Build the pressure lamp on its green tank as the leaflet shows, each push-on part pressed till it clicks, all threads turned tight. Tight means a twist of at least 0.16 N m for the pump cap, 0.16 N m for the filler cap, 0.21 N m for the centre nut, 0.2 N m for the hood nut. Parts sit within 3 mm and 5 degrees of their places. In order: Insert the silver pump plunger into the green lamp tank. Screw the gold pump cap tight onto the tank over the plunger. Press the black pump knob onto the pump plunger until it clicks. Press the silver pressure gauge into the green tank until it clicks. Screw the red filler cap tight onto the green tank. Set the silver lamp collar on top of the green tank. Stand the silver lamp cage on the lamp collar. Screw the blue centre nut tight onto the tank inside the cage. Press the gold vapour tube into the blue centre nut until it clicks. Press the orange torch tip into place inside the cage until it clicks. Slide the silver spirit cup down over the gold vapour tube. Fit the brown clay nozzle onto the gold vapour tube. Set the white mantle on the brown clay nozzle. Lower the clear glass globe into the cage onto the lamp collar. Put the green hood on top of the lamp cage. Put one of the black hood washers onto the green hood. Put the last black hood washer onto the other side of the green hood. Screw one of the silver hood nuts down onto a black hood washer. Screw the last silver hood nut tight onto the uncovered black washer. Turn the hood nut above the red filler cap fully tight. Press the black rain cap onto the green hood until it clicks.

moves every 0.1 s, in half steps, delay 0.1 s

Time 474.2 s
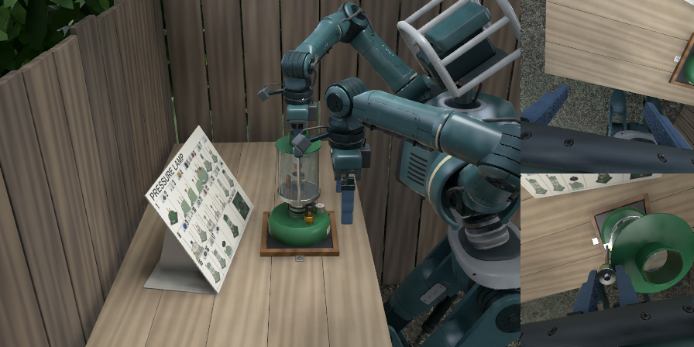C527 R519646570500600501517499599025e556582635 L535637488500600500506500600110e588589435

hold
R498500499500500500504
hold
R498500499500504500492
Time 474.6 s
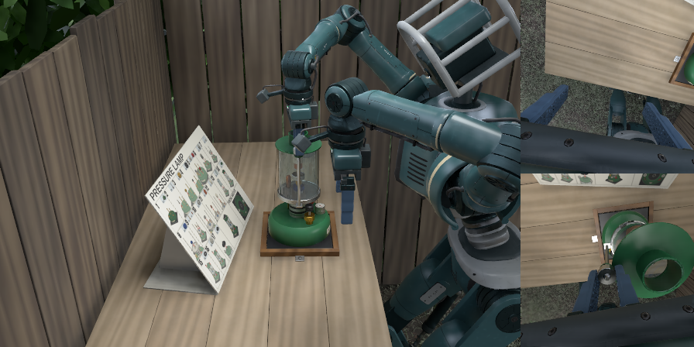C527 R519646570500600501495499600024e555584636 L535637488500600500506500600110e588589435

R498500499500514500500
R498500499500524500500e509488494
R498500499500520500500
hold
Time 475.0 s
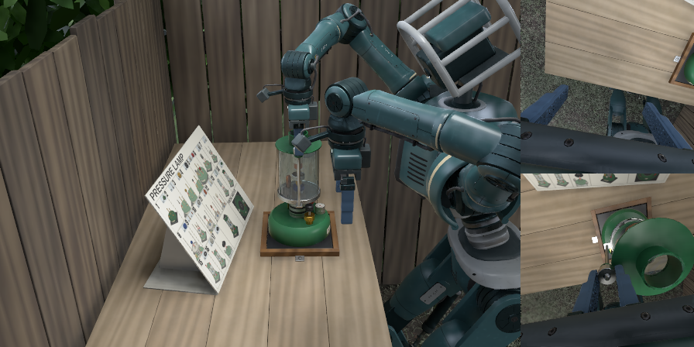C527 R519646570500600501505499600024e555583635 L535637488500600500506500600110e588589435

hold
hold
hold
R500500500500512500500
R498500499500522500500
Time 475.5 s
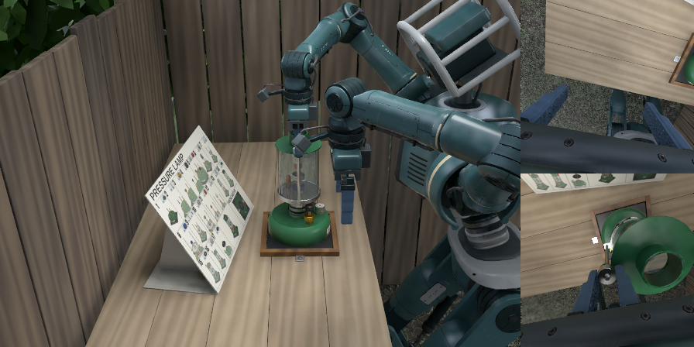C527 R519646570500600501507499600024e556583635 L535637488500600500506500600110e588589435

R498500499500526500500
R498500499500526500500
R500500500500518500500
hold
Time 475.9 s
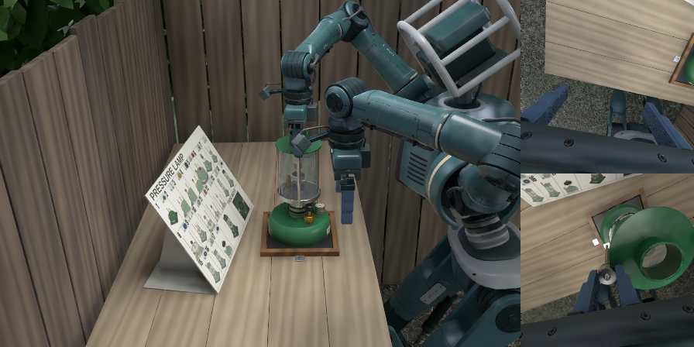C527 R519646570500600501524499597024e556581634 L535637488500600500506500600110e588589435

hold
hold
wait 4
R500502500500512500500
R500502500500524500500
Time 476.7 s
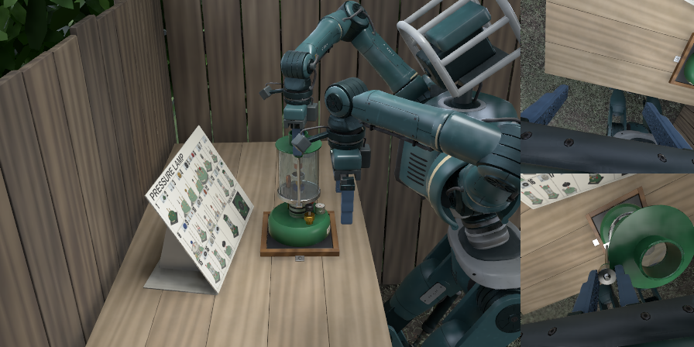C527 R519646570500600501525499597024e557581634 L535637488500600500506500600110e588589435

R500502500500530500500
R500500500500528500500
R500500500500518500500
hold
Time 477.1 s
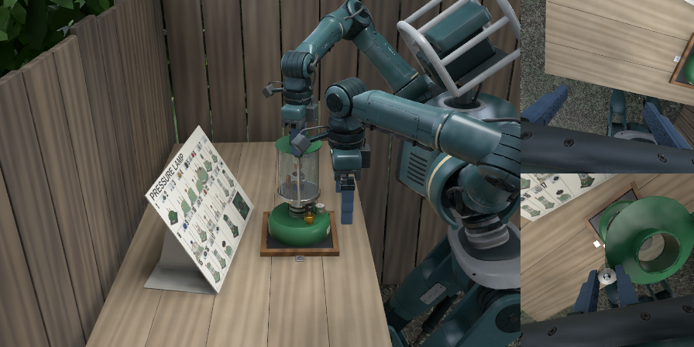C527 R519646570500600501541499591024e558580633 L535637488500600500506500600110e588589435

hold
R500500500502502501510
hold
R500500500500502500500
